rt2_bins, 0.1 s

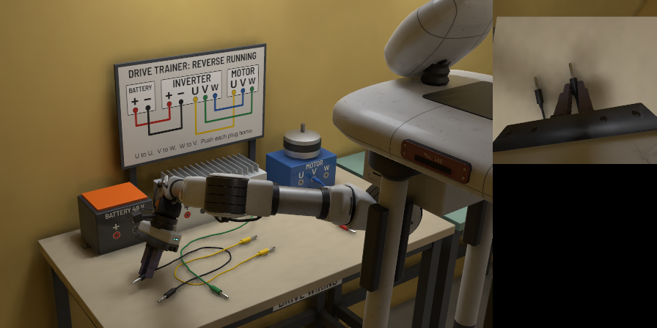R 698 368 36, -15 47 -87, 96 29 -1, 13. Base. Camera -596 982 942, 75 -53 -39, -58 -82 1

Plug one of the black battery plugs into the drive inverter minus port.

0 132 118 141 128 128 110 255 128 128 128
